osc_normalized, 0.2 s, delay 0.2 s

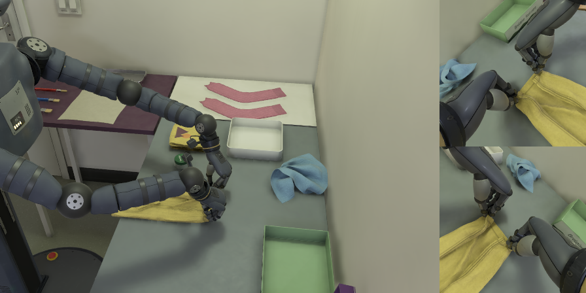R 660 6 43, -29 14 -95, 88 43 -20, 0, tips 13 46 124, 21 50 125, 4 49 125, -12 47 121, -28 49 109. L 662 107 44, -29 -14 -95, -88 43 21, 0, tips 14 -42 124, 21 -51 126, 4 -47 125, -12 -47 121, -28 -49 110. Base. Camera 804 -962 1042, -8 79 -60, 99 11 1

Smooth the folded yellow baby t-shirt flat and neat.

[-0.011, 0.000, 0.023, 0.000, 0.000, 0.000, 1.00, -0.005, -0.106, 0.038, 0.003, 0.067, 0.025, -0.003, 0.031, 0.014, 0.000, 0.025, 0.000, 0.006, 0.025, 0.000, -0.005, 0.004, 0.023, 0.000, 0.000, 0.000, 0.99, 0.000, 0.000, 0.000, 0.000, 0.000, 0.000, 0.000, 0.000, 0.000, 0.000, 0.000, 0.000, 0.000, 0.000, 0.000, 0.000, 0.000, 0.000]
